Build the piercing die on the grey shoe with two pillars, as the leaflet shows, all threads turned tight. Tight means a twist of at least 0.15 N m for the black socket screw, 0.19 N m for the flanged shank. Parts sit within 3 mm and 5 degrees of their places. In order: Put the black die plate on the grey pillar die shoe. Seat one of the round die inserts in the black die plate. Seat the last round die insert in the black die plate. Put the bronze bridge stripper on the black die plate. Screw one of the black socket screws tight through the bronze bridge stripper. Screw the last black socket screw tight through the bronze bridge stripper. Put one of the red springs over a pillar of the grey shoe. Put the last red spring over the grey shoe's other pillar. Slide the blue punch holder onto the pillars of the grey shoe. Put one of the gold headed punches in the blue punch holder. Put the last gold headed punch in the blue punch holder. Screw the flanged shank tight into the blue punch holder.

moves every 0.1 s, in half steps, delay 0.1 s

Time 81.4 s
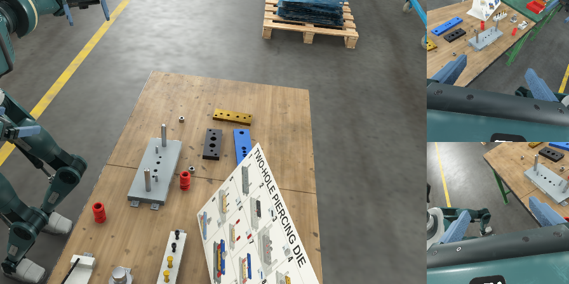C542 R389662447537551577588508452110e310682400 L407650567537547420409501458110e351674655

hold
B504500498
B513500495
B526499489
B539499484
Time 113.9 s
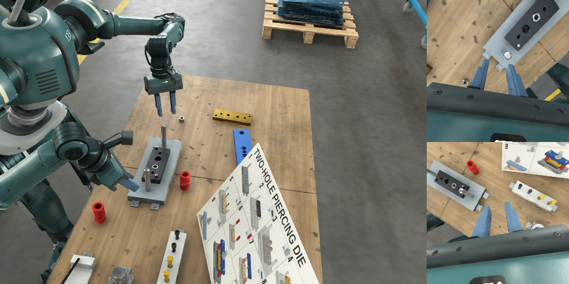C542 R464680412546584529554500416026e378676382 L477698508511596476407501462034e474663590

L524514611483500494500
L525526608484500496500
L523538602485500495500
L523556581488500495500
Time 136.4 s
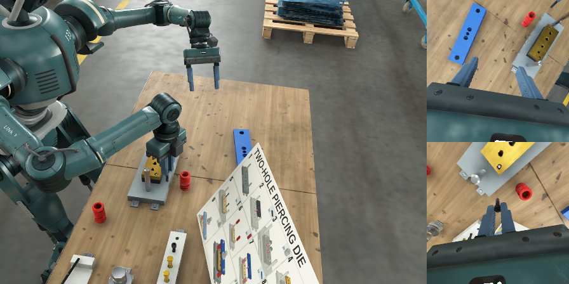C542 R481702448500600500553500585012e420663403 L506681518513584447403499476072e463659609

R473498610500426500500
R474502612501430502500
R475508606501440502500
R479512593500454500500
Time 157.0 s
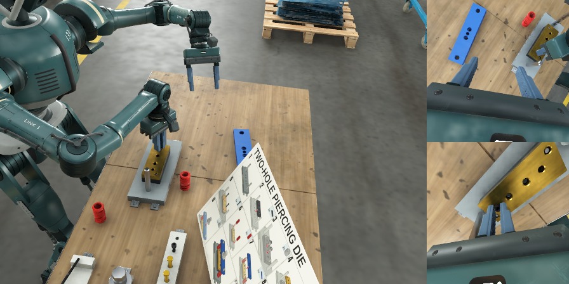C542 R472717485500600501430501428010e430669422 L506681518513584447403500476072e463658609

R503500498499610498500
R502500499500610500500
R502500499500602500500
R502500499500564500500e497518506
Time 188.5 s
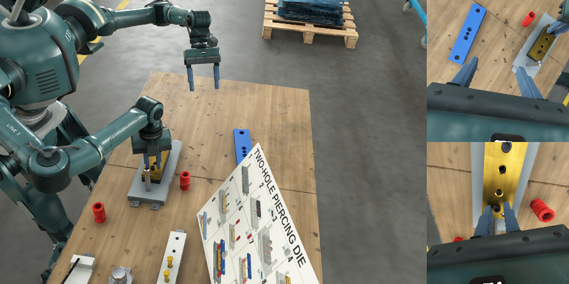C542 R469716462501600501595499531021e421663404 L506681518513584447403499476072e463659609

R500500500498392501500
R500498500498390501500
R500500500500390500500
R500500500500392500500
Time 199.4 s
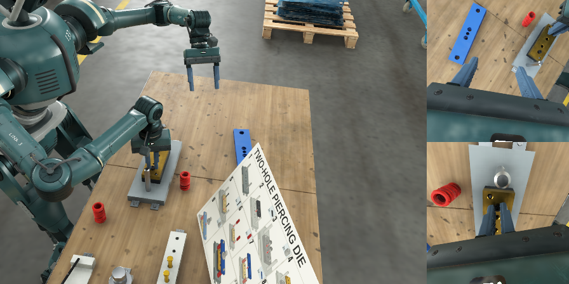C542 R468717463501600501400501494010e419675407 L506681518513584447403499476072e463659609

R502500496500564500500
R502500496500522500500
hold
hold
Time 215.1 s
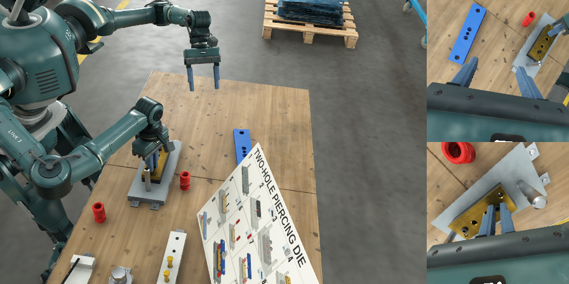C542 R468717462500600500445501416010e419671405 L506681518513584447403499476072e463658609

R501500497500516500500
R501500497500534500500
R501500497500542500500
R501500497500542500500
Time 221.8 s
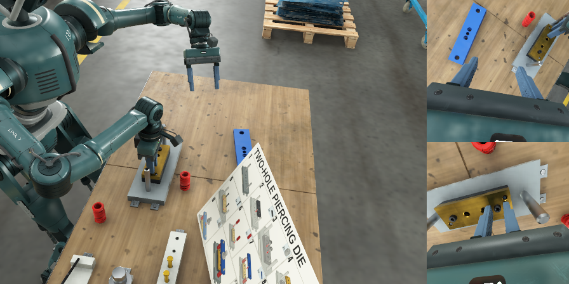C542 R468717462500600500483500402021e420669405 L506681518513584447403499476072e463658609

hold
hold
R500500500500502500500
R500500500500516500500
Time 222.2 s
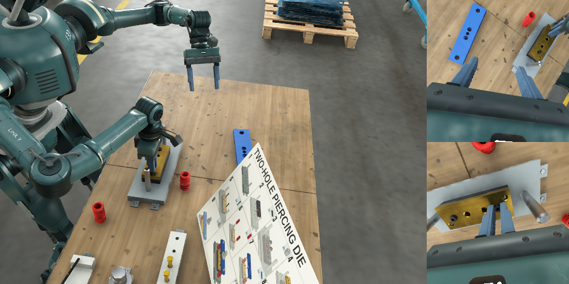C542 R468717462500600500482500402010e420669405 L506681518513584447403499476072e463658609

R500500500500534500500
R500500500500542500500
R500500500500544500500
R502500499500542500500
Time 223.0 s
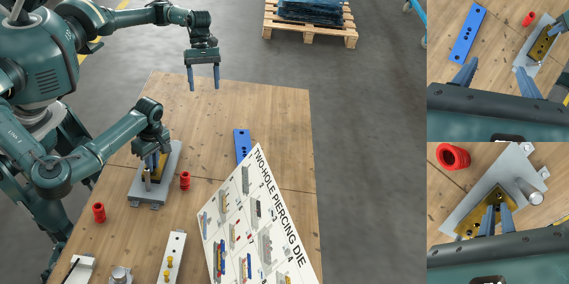C542 R468717462500600501432501427012e419671405 L506681518513584447403499476072e463658609

R499500498498540501500
R499500498498524501500
hold
hold
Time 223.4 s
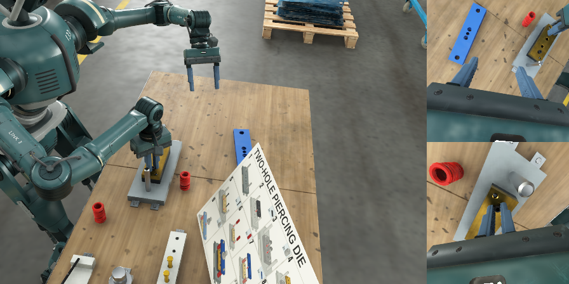C542 R468717462500600500417500444011e419672406 L506681518513584447403499476072e463658609

R499500498500516500500
R499500498500534500500
R499500498500540500500
R497500499498542501500
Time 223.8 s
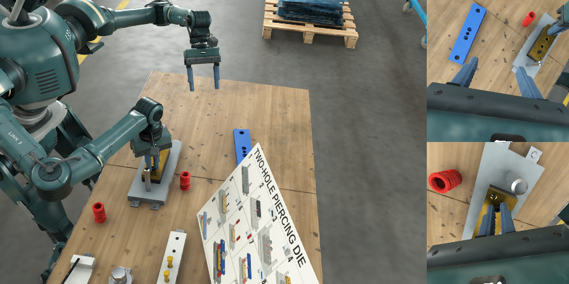C542 R469717462501600501409501459011e419673406 L506681518513584447403499476072e463658609

R498500501498542501500
R498500501500540500500
R498500501500542500500
R499500498501544502500
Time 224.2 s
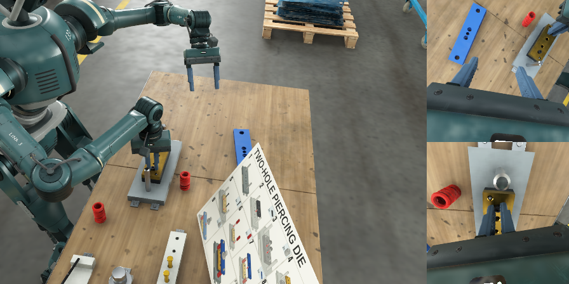C542 R469717462501600500401501489011e419675407 L506681518513584447403499476072e463658609

R499500498501544502500
R499500498500540500500
R498500501500524500500
R498500501500508500500
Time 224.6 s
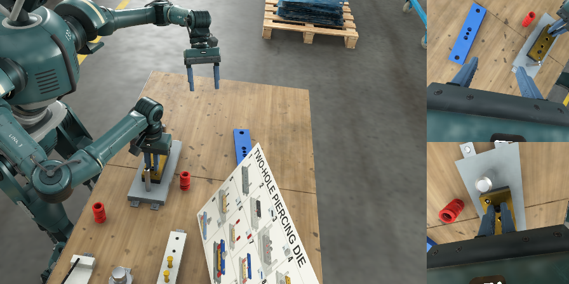C542 R468717462501600500402500519012e418676407 L506681518513584447403499476072e463658609

hold
hold
R498500501500500500510
R498500501500500500509
hold
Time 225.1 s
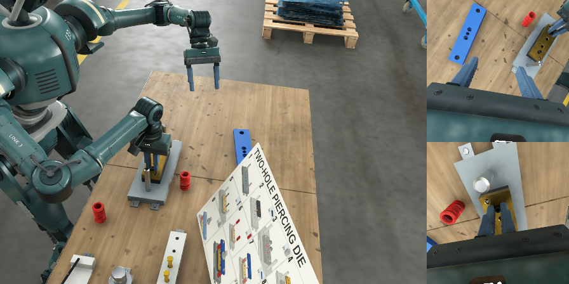C542 R468717462501600500402501520013e418676407 L506681518513584447403499476072e463658609

hold
hold
hold
R502500499500476500500
R502500499500434500500
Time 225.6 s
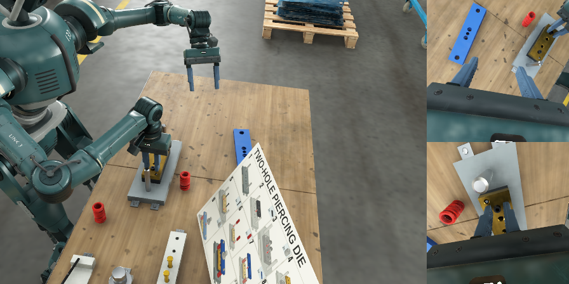C542 R468717462501600500402500518021e418676407 L506681518513584447403499476072e463658609

R500500500500406500500
R498500501500398500500
R500500500500396500500
R500500500500396500500
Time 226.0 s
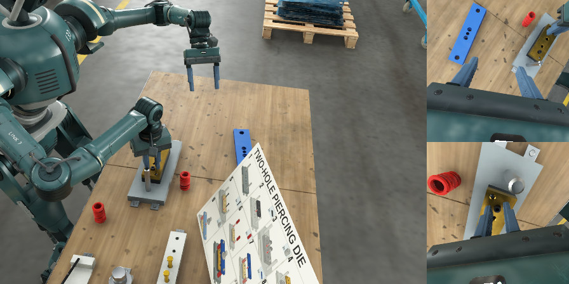C542 R468717462500600500413501450021e419673406 L506681518513584447403499476072e463658609

R500500500500396500500
R500500500500396500500
R500500500500418500500
R500500500500462500500
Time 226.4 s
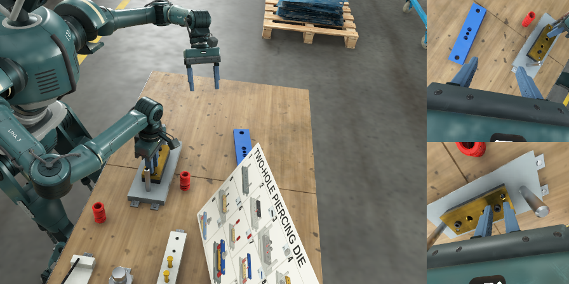C542 R468717462500600500473500404021e420670405 L506681518513584447403499476072e463658609

hold
R500500500500500500500
hold
R500500500500500500479
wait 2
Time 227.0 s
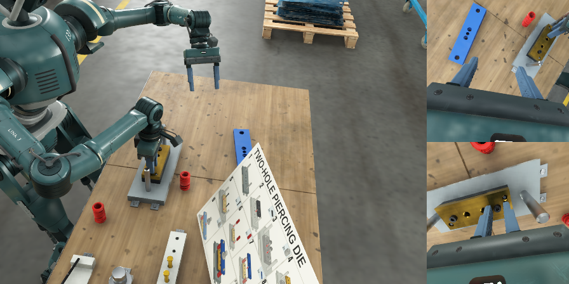C542 R468717462500600500482500402021e420669405 L506681518513584447403499476072e463658609

hold
hold
hold
R500500500500510500500
R500500500500526500500
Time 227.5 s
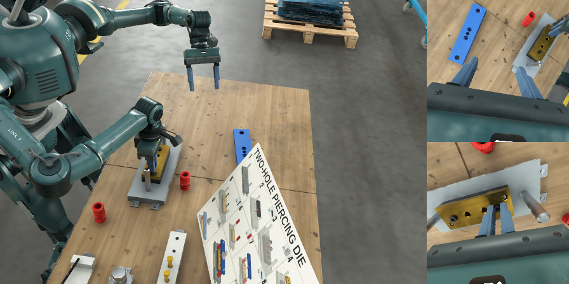C542 R468717462500600500482500402010e420669405 L506681518513584447403499476072e463658609

R500500500500538500500
R502500499500542500500
R502500499500544500500
R501500497500544500500
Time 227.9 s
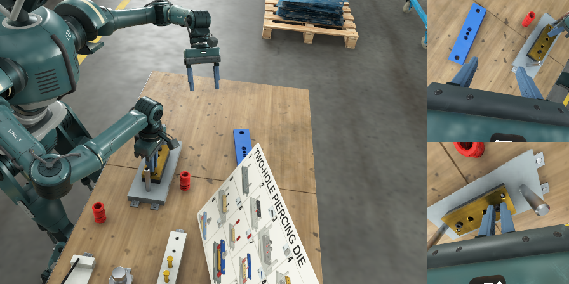C542 R468717462500600500458500409011e420670405 L506681518513584447403499476072e463658609

R499500498500542500500
R499500498500544500500
R499500498498544501500
R499500498498542501500
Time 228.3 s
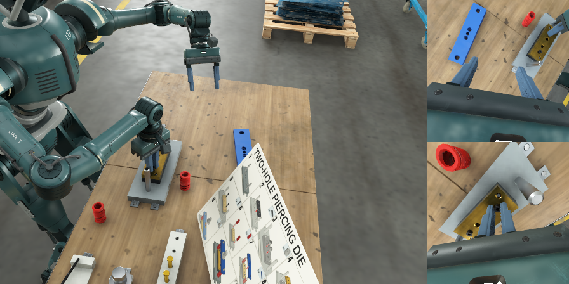C542 R468717462500600501431501427012e419671405 L506681518513584447403499476072e463658609

R499500498500532500500
R499500498500514500500
hold
hold
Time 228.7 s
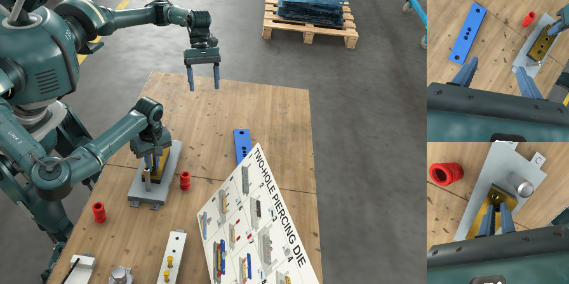C542 R469717462501600501417501445011e419672406 L506681518513584447403499476072e463658609

R499500498498518501500
R499500498498536501500
R498500501500540500500
R498500501500540500500
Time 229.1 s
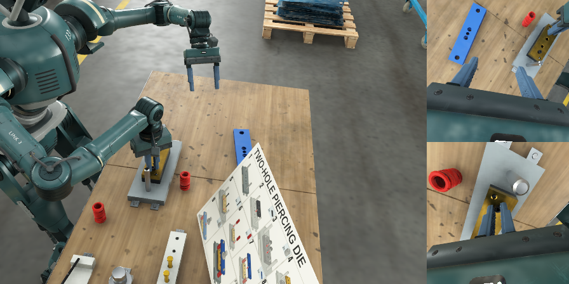C542 R469717462500600500410500457011e419673406 L506681518513584447403499476072e463658609

R498500501500540500500
R498500501500540500500
R499500498500542500500
R499500498501544502500
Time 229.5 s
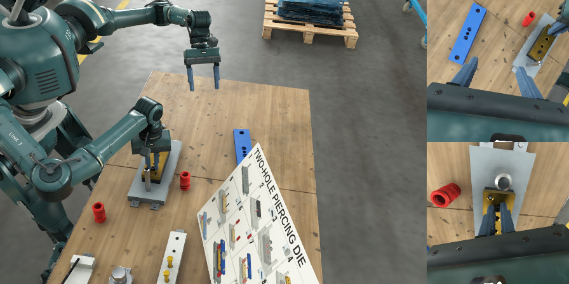C542 R468717462501600500401501486011e419675406 L506681518513584447403499476072e463658609

R499500498501544502500
R498500501498540501500
R498500501498524501500
R498500501500510500500
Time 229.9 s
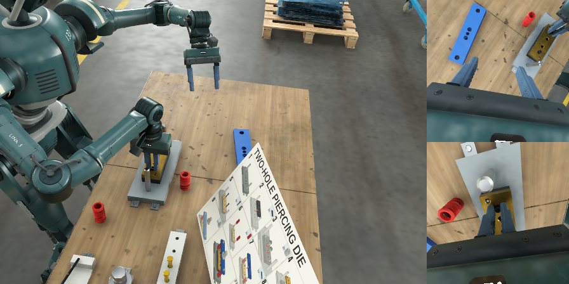C542 R468717462500600500402500517012e419676407 L506681518513584447403499476072e463658609

hold
hold
R498500501500500500510
R498500501500500500509
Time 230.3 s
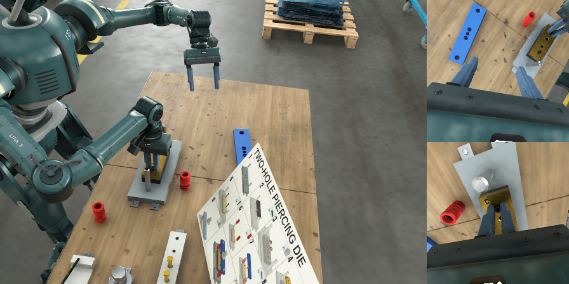C542 R468717462501600500402501522012e419676407 L506681518513584447403499476072e463658609

hold
R502500499
hold
hold
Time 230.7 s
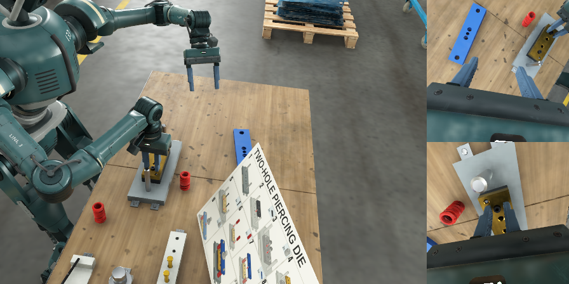C542 R468717462501600500402501522022e419676407 L506681518513584447403499476072e463658609

R500498500500492500500
R500500500500454500500
R500500500500414500500
R500500500501398502500
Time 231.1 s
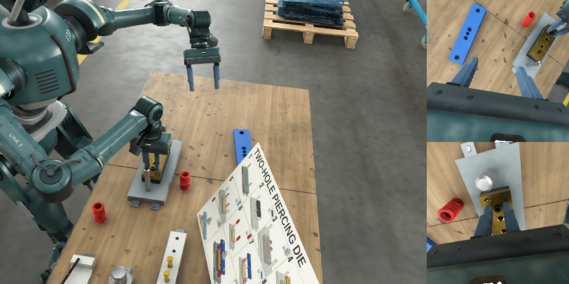C542 R468717462501600500400501507021e419675407 L506681518513584447403499476072e463658609

R500500500500394500500
R500500500500396500500
R500500500500396500500
R500500500500396500500
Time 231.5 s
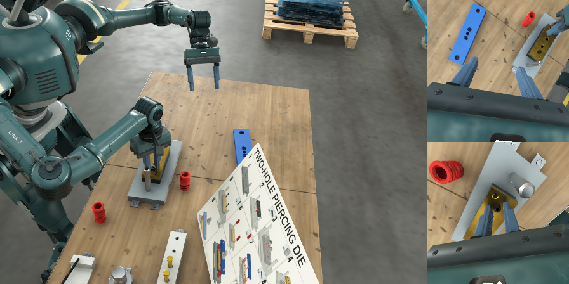C542 R468717462500600500425500434021e419672406 L506681518513584447403499476072e463658609

R500500500500402500500
R500500500500440500500
R500500500500478500500
hold
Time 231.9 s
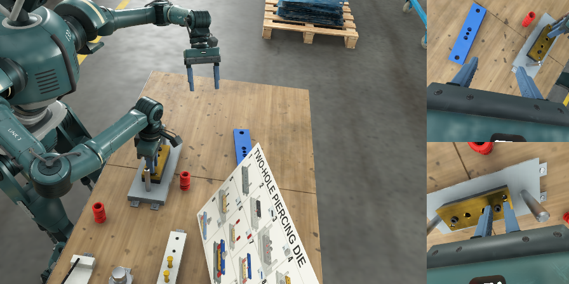C542 R468717462500600500481500402021e420669405 L506681518513584447403499476072e463658609

hold
R500500500500502500479
hold
hold
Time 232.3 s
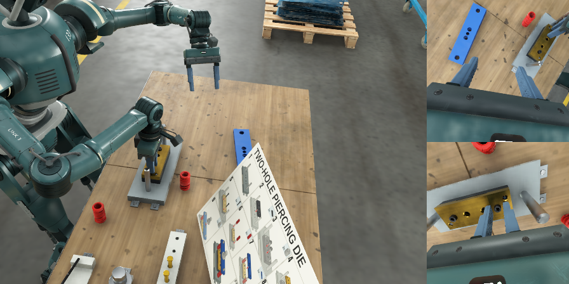C542 R468717462501600500483500402016e420669405 L506681518513584447403499476072e463658609

hold
R499500498500502500500
R499500498500516500500
R500500500500534500500
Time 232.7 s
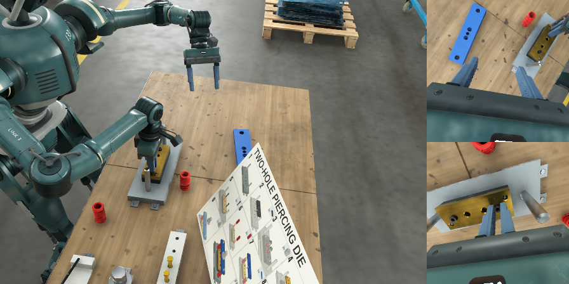C542 R468717462501600500482500402010e420669405 L506681518513584447403499476072e463658609

R500500500500542500500
R500500500500542500500
R502500499500544500500
R501500497500544500500
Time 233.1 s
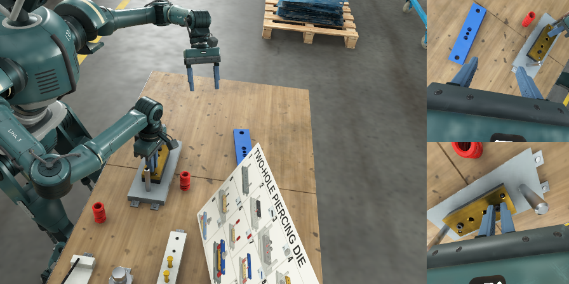C542 R468717462500600500456500410011e420670405 L506681518513584447403499476072e463658609

R499500498500544500500
R499500498500542500500
R499500498500542500500
R499500498498540501500
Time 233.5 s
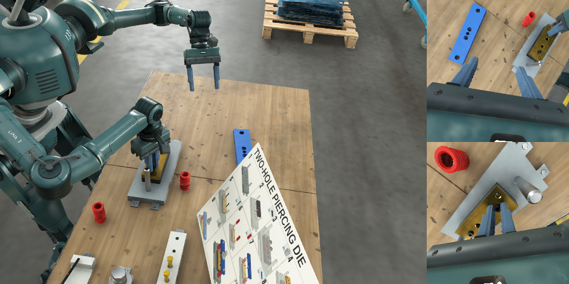C542 R468717462501600501429501429012e419671405 L506681518513584447403499476072e463658609

R499500498498524501500
hold
hold
R499500498500518500500
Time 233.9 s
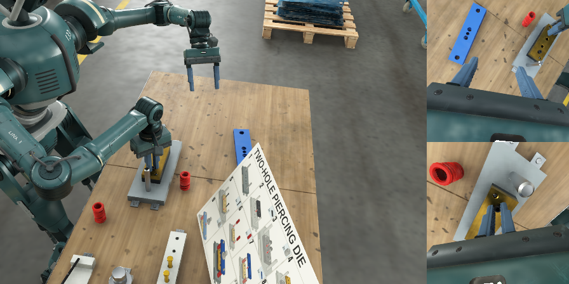C542 R468717462501600500417501444011e419672406 L506681518513584447403499476072e463658609

R499500498500536500500
R499500498500540500500
R498500501498540501500
R498500501498540501500
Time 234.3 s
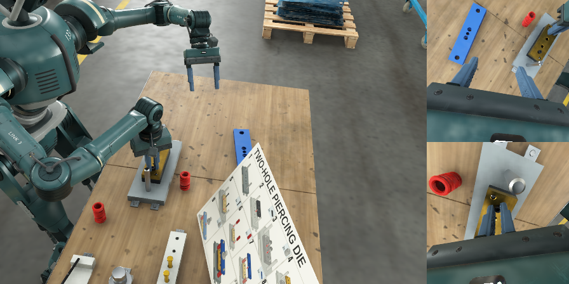C542 R469717462501600500407501463011e419673406 L506681518513584447403499476072e463658609

R498500501501542502500
R498500501503542501500
R500500500500542500500
R499500498498544501500
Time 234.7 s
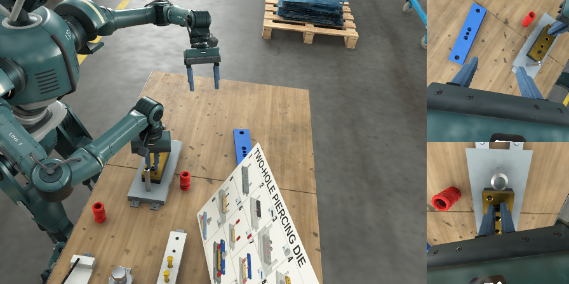C542 R468717462500600501400500493011e419675407 L506681518513584447403499476072e463658609

R499500498500540500500
R498500501500524500500
hold
R498500501500502500500
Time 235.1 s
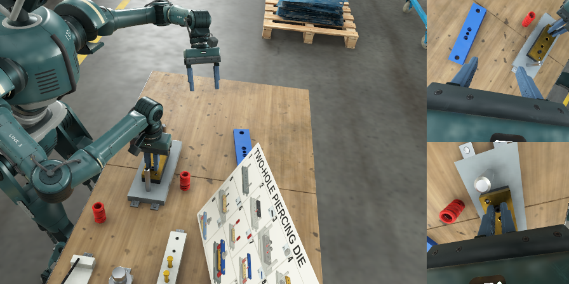C542 R468717462501600500402501519012e419676407 L506681518513584447403499476072e463658609

hold
R498500501500500500510
R498500501501500502509
hold
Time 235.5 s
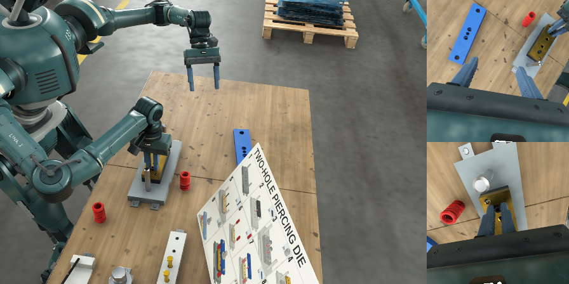C542 R468717462500600500402500520017e419676407 L506681518513584447403499476072e463658609

hold
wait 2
R502500499499492498500
R502500499499456498500
R500500500500416500500
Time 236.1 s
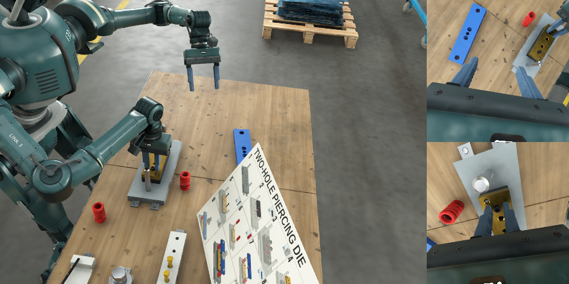C542 R468717462500600500402500518021e419676407 L506681518513584447403499476072e463658609

R498500501501398502500
R500500500500396500500
R500500500500396500500
R500500500500396500500
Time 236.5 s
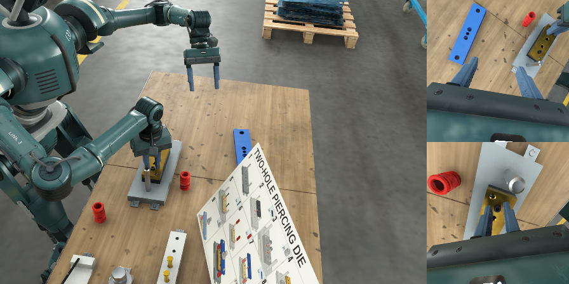C542 R468717462500600500413500450021e419672406 L506681518513584447403499476072e463658609

R500500500500396500500
R500500500500402500500
R500500500500440500500
R500500500500480500500
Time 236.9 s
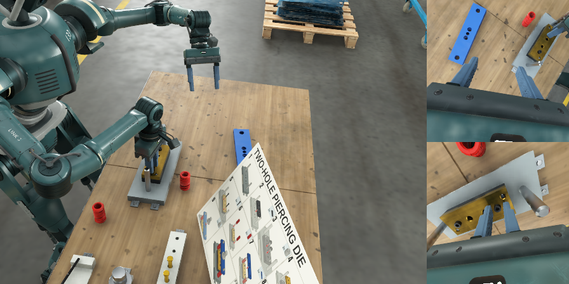C542 R468717462500600500474500404021e420669405 L506681518513584447403499476072e463658609

hold
hold
R500500500500500500479
hold
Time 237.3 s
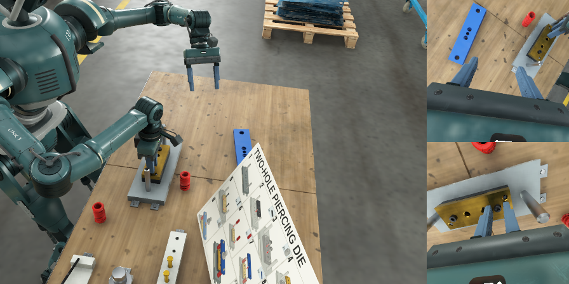C542 R468717462500600500482500402020e420669405 L506681518513584447403499476072e463658609

hold
hold
R500500500500504500500
R500500500500518500500
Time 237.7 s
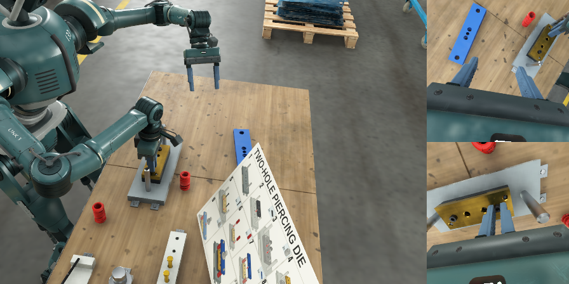C542 R468717462500600500482500402010e420669405 L506681518513584447403499476072e463658609

R500500500500534500500
R500500500500542500500
R500500500500544500500
R502500499500544500500
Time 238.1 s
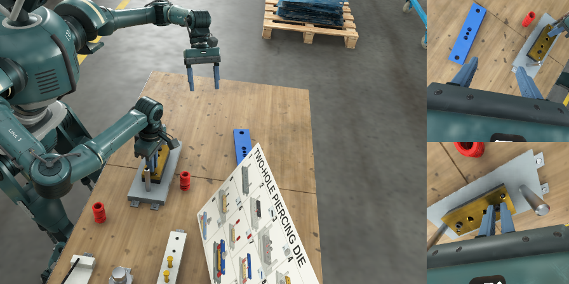C542 R468717462500600500459500409011e420670405 L506681518513584447403499476072e463658609

R501500497500542500500
R499500498500542500500
R499500498500544500500
R499500498500544500500
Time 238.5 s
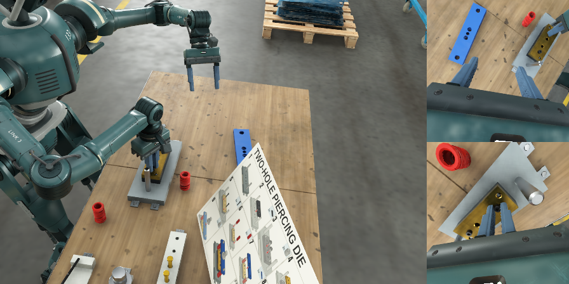C542 R468717462500600501432501427012e419671405 L506681518513584447403499476072e463658609

R499500498498538501500
R499500498498524501500
hold
hold
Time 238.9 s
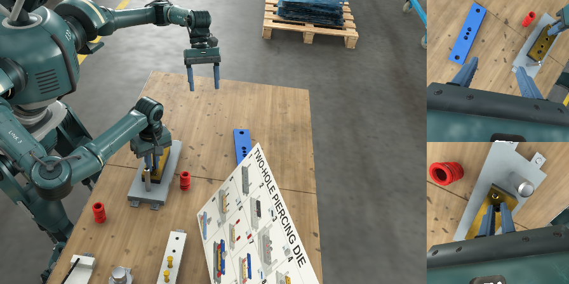C542 R468717462500600500417500444011e419672406 L506681518513584447403499476072e463658609

R499500498500518500500
R499500498500534500500
R499500498500540500500
R497500499498542501500
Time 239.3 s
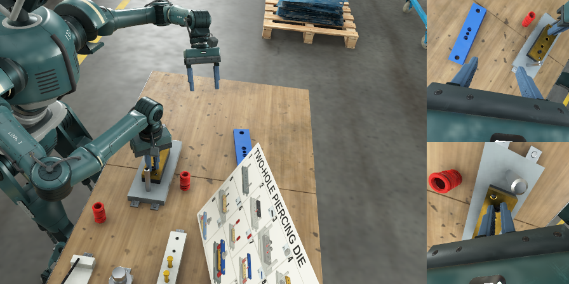C542 R469717462501600501409501460011e419673406 L506681518513584447403499476072e463658609

R498500501498540501500
R498500501500540500500
R498500501500542500500
R499500498501544502500
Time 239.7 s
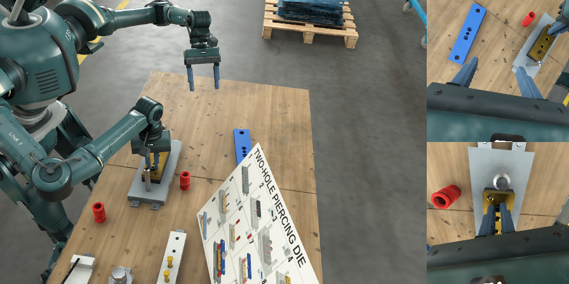C542 R469717462501600500401501489011e419674406 L506681518513584447403499476072e463658609

R499500498501544502500
R499500498500540500500
R498500501500524500500
R498500501500508500500
